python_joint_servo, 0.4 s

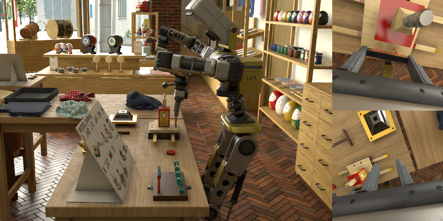R joints 119 69 -92 123 -81 99 -116, 380 -280 329, 26 -5 -97, -17 -98 0, 36. L joints 98 -3 -106 113 -97 76 -65, 275 -69 128, 14 0 -99, -4 -100 0, 85. Torso joints 435. Base. Camera 401 1934 640, -4 -97 -24, -100 3 2
right.servo_j([2.080, 1.200, -1.612, 2.148, -1.416, 1.720, -2.021])
right.gripper.move(0.036)
left.servo_j([1.704, -0.050, -1.846, 1.979, -1.691, 1.319, -1.131])
left.gripper.move(0.085)
torso.move(0.435)
base.move(0.000, 0.000, 0.000)

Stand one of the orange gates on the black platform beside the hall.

left.servo_j([1.698, -0.052, -1.853, 1.977, -1.698, 1.315, -1.130])
left.gripper.move(0.075)
